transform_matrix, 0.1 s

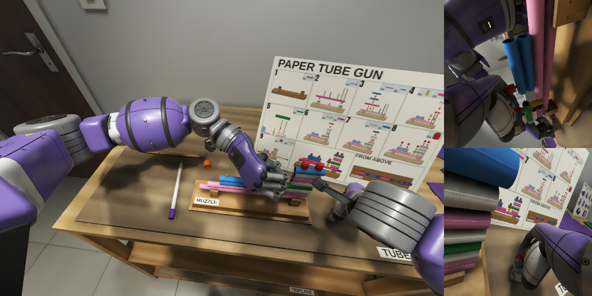R 471 -120 15, 3 7 -100, 93 -36 0, 2, tips 17 34 106, 19 57 108, 6 45 65, -10 42 58. L 420 14 122, 41 -85 -34, 90 44 -1, 2, tips 18 -34 106, 18 -57 108, 7 -44 67, -10 -41 60. Base. Head 28 46. Camera 174 38 434, 61 33 -72, 47 -88 0
right matrix: 0.358 0.933 0.028 0.471 0.930 -0.359 0.074 -0.120 0.079 0.000 -0.997 0.015; gripper: 0.002; thumb: 0.017 0.034 0.106; index: 0.019 0.057 0.108; middle: 0.006 0.045 0.065; ring: -0.010 0.042 0.058
left matrix: -0.152 0.899 0.411 0.420 0.300 0.438 -0.847 0.014 -0.942 -0.005 -0.336 0.122; gripper: 0.002; thumb: 0.018 -0.034 0.106; index: 0.018 -0.057 0.108; middle: 0.007 -0.044 0.067; ring: -0.010 -0.041 0.060
base: 0.000 0.000 0.000
head: 0.490 0.803

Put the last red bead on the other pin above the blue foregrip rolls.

right matrix: 0.358 0.933 0.029 0.471 0.930 -0.359 0.073 -0.120 0.079 0.001 -0.997 0.021; gripper: 0.000; thumb: 0.018 0.038 0.104; index: 0.019 0.053 0.106; ring: -0.010 0.042 0.057
left matrix: -0.152 0.899 0.411 0.420 0.301 0.438 -0.847 0.014 -0.942 -0.005 -0.337 0.119; gripper: 0.000; thumb: 0.018 -0.035 0.105; index: 0.019 -0.054 0.107; ring: -0.010 -0.042 0.059
head: 0.487 0.803
